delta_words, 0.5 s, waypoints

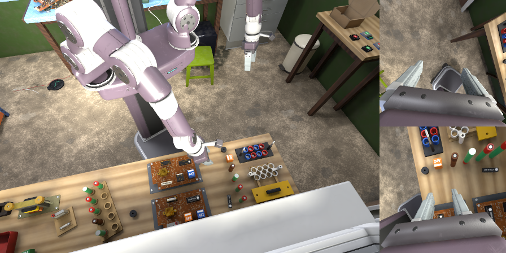R 70 750 299, 40 91 8, 19 0 -98, 44. L 311 680 790, 13 95 -27, -45 -18 -88, 94. Base. Camera 852, -1 86 51, 100 1 0

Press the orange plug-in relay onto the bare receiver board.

R right 110 down 5 away 25 cw 1 tipright 1 L right 0 tipaway 0 B500500500
